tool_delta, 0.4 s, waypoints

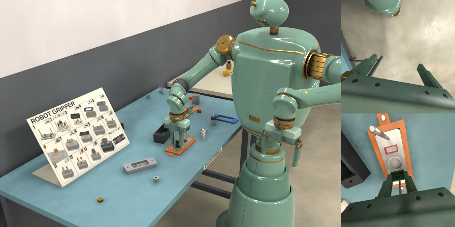R 16 809 1467, -1 100 -2, 86 -1 -51, 31. L 369 659 1082, -1 100 0, 69 0 -72, 110. Base. Camera 845, -1 41 91, 100 2 0

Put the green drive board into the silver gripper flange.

R501500508500500500489 B500500500
